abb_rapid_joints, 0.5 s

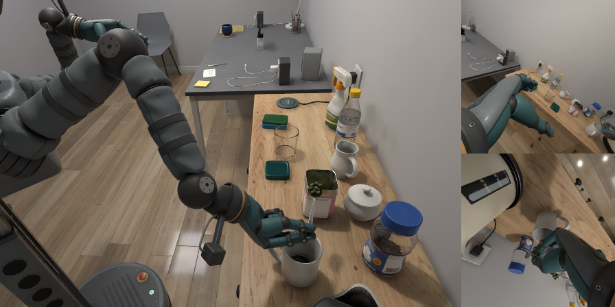R joints 124 16 124 105 129 46 -110, 419 -584 164, 79 -61 -7, 0 12 -99, 0, tips 16 40 124, 24 51 126, 7 52 125, -10 43 56, -22 42 51. L joints 60 35 -8 133 69 -94 93, 401 63 382, 16 -86 -49, -99 -15 -6, 96, tips 15 12 123, 21 -106 124, 4 -106 125, -13 -107 122, -28 -104 102. Torso joints 683. Camera 137 -755 590, 47 64 -61, 77 -63 -7
T_ROB_R: MoveAbsJ [124.3,16.3,123.5,104.6,129.3,45.7,-110.2], vmax, fine, tool0;
T_ROB_R: g_MoveTo 0.0;
T_ROB_R: Set_thumb [15.7,39.7,123.8];
T_ROB_R: Set_index [23.6,50.8,125.7];
T_ROB_R: Set_middle [6.9,51.8,125.2];
T_ROB_R: Set_ring [-10.3,42.9,55.6];
T_ROB_R: Set_little [-21.9,41.6,50.7];
T_ROB_L: MoveAbsJ [60.1,35.3,-8.3,133.3,68.7,-94.0,93.3], vmax, fine, tool0;
T_ROB_L: g_MoveTo 96.0;
T_ROB_L: Set_thumb [15.0,12.0,123.1];
T_ROB_L: Set_index [21.1,-105.6,124.2];
T_ROB_L: Set_middle [4.0,-106.2,125.3];
T_ROB_L: Set_ring [-12.6,-106.9,121.5];
T_ROB_L: Set_little [-28.2,-104.3,102.2];
Set_torso [683.0];

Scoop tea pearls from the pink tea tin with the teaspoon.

T_ROB_R: MoveAbsJ [125.1,11.9,117.7,115.3,135.6,40.4,-110.5], vmax, fine, tool0;
T_ROB_R: Set_thumb [18.0,53.3,118.8];
T_ROB_R: Set_index [22.4,43.6,122.5];
T_ROB_R: Set_middle [5.3,46.4,121.7];
T_ROB_R: Set_ring [-10.6,42.4,55.9];
T_ROB_R: Set_little [-21.5,41.6,50.8];
T_ROB_L: MoveAbsJ [60.3,35.3,-8.4,133.2,68.8,-94.1,93.3], vmax, fine, tool0;
